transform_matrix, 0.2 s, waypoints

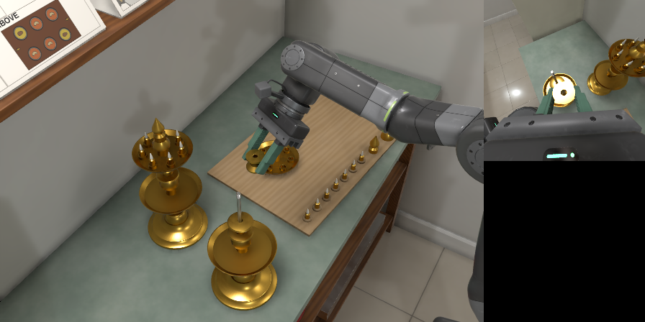R 596 -142 1155, 38 51 -77, 80 -60 0, 37. Base. Camera 346 550 1912, 26 -65 -72, -94 -34 -4
matrix: 0.463 0.799 0.383 0.596 0.613 -0.601 0.513 -0.142 0.640 -0.003 -0.768 1.155; gripper: 0.037
base: 0.000 0.000 0.000

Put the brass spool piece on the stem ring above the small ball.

matrix: 0.423 0.834 0.355 0.602 0.639 -0.552 0.535 -0.108 0.642 0.001 -0.767 1.175; gripper: 0.027
